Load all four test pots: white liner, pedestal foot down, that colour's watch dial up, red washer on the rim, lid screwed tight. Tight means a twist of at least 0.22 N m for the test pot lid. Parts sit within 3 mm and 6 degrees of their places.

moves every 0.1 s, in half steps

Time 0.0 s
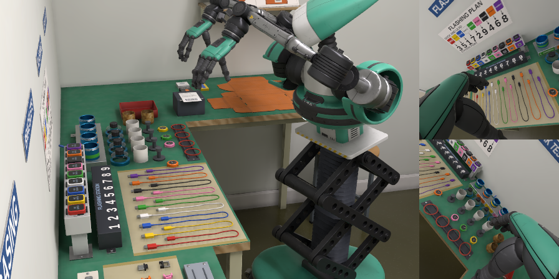C523 R493633764500600500415500447096t515488623i521606624m504606625r487607622l472604602e579614819 L505624656500600500584499554096t515512623i521394624m504394625r487393622l472396602e584599610

hold
R502494500 L502494500
R502484500e500490504 L502482500e492506501
R502470502e497476510 L504466502500500502500e487502505
R502456502500500502500e497462512 L504454502e491490509
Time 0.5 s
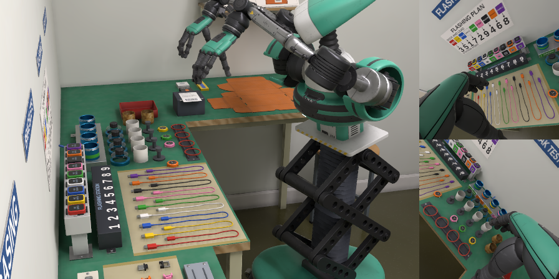C523 R493629764500600500415500447096t515488623i521606624m504606625r487607622l472604602e579612819 L505620656500600501584500554096t515512623i521394624m504394625r487393622l472396602e582600611

R504448502e493458511 L504446502e493482513
R504448500e493458509 L502450500e495480514
R500454500e493458509 L500456500e497476514
R498460498e495456510 L498460498e501474510
R498456500e495452508 L498456500e501470512
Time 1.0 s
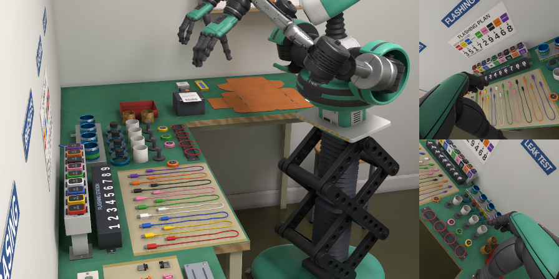C523 R494616764500600500415500447096t515488623i521606624m504606625r487607622l472604602e577601822 L505607657500600500584500554096t515512623i521394624m504394625r487393622l472396602e582594614

R500456500e495454508 L500456500e501470512
R500456500e495454508 L500458500e501472512
R500456498e497452506 L500458500e501470510
R500460498e497454506 L498460498e501472510
R500458498e495456506 L498458498e499472512
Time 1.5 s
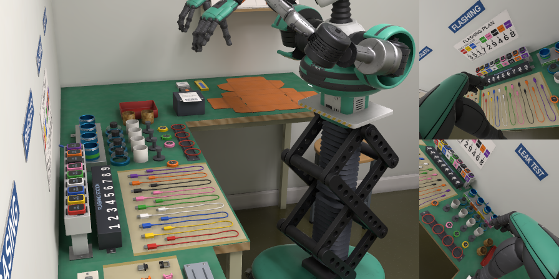C523 R494604764500600500415500447096t515488623i521606624m504606625r487607622l472604602e576589824 L505595656500600501584500554096t515512623i521394624m504394625r487393622l472396602e582586617

R498458500e495452506 L498458500e499474512
R498460500e498450504 L500462500e497476512
R498466500500500498500e500452504 L498468498e497482512
R500478498e500462502 L498480498e495494512
R498490498e500480502 L498492498500500498500e493508509
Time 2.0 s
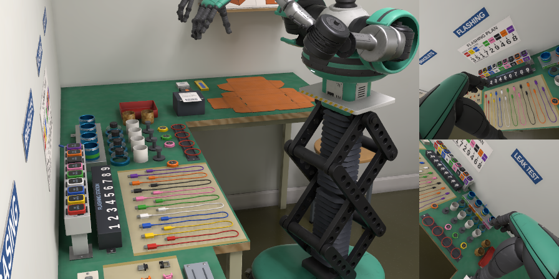C523 R493596764501600500415501447096t515488623i521606624m504606625r487607622l472604602e576577825 L505587656500600501584500554096t515512623i521394624m504394625r487393622l472396602e581581620

Le493510507
hold
hold
hold
L511498473e518490476
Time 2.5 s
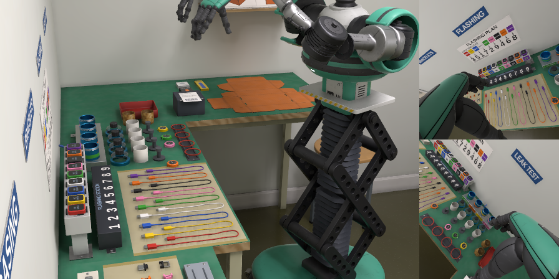C523 R493596764501600500415501447096t515488623i521606624m504606625r487607622l472604602e576577825 L505587656501600501584499554096t515512623i521394624m504394625r487393622l472396602e580582621

L522498442e541480448
L533498413e567470428
L542500398e574482427
L549496392e575500431
L554496397e572514439
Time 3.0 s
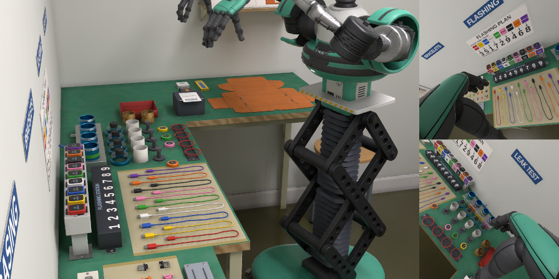C523 R493596764500600500415500447096t515488623i521606624m504606625r487607622l472604602e575577825 L513587635500600501584499554096t515512623i521394624m504394625r487393622l472396602e596579605

L560496401e576518443
L566498406
L571500409
L577500413
L582498418
